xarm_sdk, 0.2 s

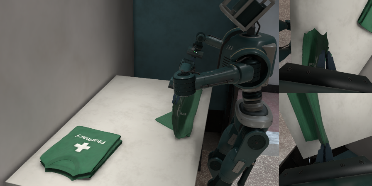R 316 -517 996, 25 -2 -97, 97 -6 25, 4. L 367 96 995, 24 -2 -97, 97 -7 24, 5. Base. Camera 256 1462 1658, 20 -89 -41, -98 -21 -1
right.set_servo_cartesian([316.0, -516.5, 995.7, 165.7, 0.0, 86.3])
right.set_gripper_position(28)
left.set_servo_cartesian([367.0, 96.2, 995.4, 166.2, 0.0, 85.8])
left.set_gripper_position(39)
base.move(0.0, 0.0, 0.0)

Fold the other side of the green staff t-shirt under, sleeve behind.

right.set_servo_cartesian([330.4, -517.7, 980.7, 165.8, 0.0, 86.3])
right.set_gripper_position(0)
left.set_servo_cartesian([381.9, 95.2, 980.3, 166.0, 0.0, 85.8])
left.set_gripper_position(54)
base.move(-0.1, -0.1, 0.0)
